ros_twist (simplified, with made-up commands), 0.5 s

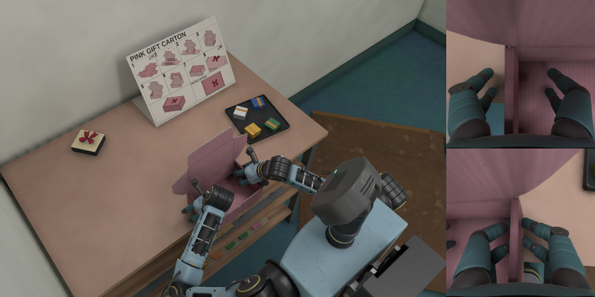R 491 -88 835, 64 11 -76, 4 -99 -11, 3, tips 18 -12 128, 19 7 127, -19 9 127, -19 -11 127. L 480 114 826, 47 3 -88, 3 -100 -2, 84, tips 19 50 131, 19 -50 131, -19 -50 131, -19 51 131. Base. Camera -102 502 2072, 46 -39 -79, -63 -78 2

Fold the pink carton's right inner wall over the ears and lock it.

right_twist: {linear: {x: 0.005, y: -0.003, z: -0.018}, angular: {x: -0.20, y: -0.17, z: -0.02}}
right_gripper: {position: 0.000}
right_thumb: {thumb_x: 0.001, thumb_y: -0.032, thumb_z: 0.020}
right_index: {index_x: 0.000, index_y: 0.043, index_z: 0.030}
right_middle: {middle_x: 0.000, middle_y: 0.044, middle_z: 0.032}
right_ring: {ring_x: 0.000, ring_y: -0.040, ring_z: 0.015}
left_twist: {linear: {x: -0.001, y: 0.000, z: 0.000}, angular: {x: 0.00, y: 0.00, z: 0.00}}
left_gripper: {position: 0.084}
left_thumb: {thumb_x: 0.000, thumb_y: 0.000, thumb_z: 0.000}
left_index: {index_x: 0.000, index_y: 0.000, index_z: 0.000}
left_middle: {middle_x: 0.000, middle_y: 0.000, middle_z: 0.000}
left_ring: {ring_x: 0.000, ring_y: -0.002, ring_z: -0.001}
cmd_vel: {linear: {x: 0.000, y: 0.000}, angular: {z: 0.000}}
